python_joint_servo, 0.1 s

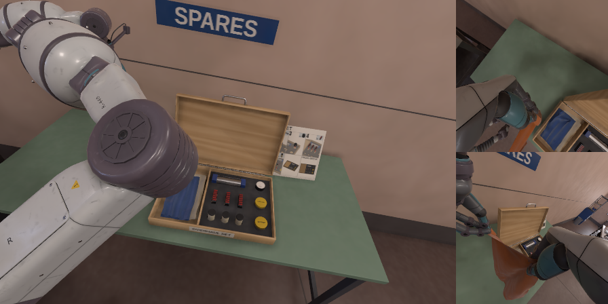R joints 149 24 -94 107 89 -103 113, 645 30 510, 1 7 -100, 83 -55 -3, 0, tips 21 51 154, 30 63 155, 8 60 154. L joints 141 38 -100 81 112 -95 139, 799 150 462, 7 -67 -74, 8 -74 67, 0, tips 21 -55 152, 31 -67 156, 7 -52 149. Torso joints 455. Base. Camera 296 -562 928, 67 31 -67, 52 -84 13
right.servo_j([2.608, 0.416, -1.636, 1.863, 1.549, -1.790, 1.973])
right.gripper.move(0.000)
right.move_thumb(0.021, 0.051, 0.154)
right.move_index(0.030, 0.063, 0.155)
right.move_middle(0.008, 0.060, 0.154)
left.servo_j([2.465, 0.667, -1.746, 1.419, 1.957, -1.658, 2.434])
left.gripper.move(0.000)
left.move_thumb(0.021, -0.055, 0.152)
left.move_index(0.031, -0.067, 0.156)
left.move_middle(0.007, -0.052, 0.149)
torso.move(0.455)
base.move(0.000, 0.000, 0.000)

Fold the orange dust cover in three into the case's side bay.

right.servo_j([2.613, 0.401, -1.642, 1.859, 1.532, -1.768, 1.964])
right.move_thumb(0.027, 0.092, 0.134)
right.move_index(0.028, 0.036, 0.142)
right.move_middle(0.007, 0.048, 0.148)
left.servo_j([2.453, 0.701, -1.760, 1.457, 1.948, -1.642, 2.423])
left.gripper.move(0.001)
left.move_thumb(0.027, -0.088, 0.134)
left.move_index(0.028, -0.035, 0.141)
left.move_middle(0.007, -0.049, 0.147)
